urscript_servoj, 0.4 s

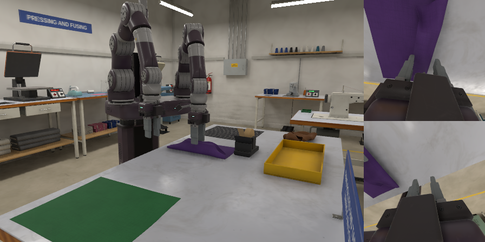R joints 1 10 29 119 -1 22 -7, 347 -193 961, -1 0 -100, 13 -99 0, 32. L joints -29 37 13 103 1 28 51, 401 -5 918, -1 0 -100, 38 -93 0, 52. Torso joints 741. Base. Camera 1190 -677 1195, -79 59 -19, 60 80 0
servoj([0.0094, 0.1715, 0.5046, 2.0824, -0.0102, 0.3898, -0.1282]) # right
rq_move(169) # right
servoj([-0.5136, 0.6409, 0.2313, 1.7961, 0.0116, 0.4807, 0.8925]) # left
rq_move(115) # left
set_torso([0.741])
set_base([0.000, 0.000, 0.0000])

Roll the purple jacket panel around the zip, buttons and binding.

servoj([-0.5104, 0.6805, 0.2519, 1.7802, 0.0143, 0.4346, 0.8867]) # left
set_base([0.000, 0.000, -0.0005])
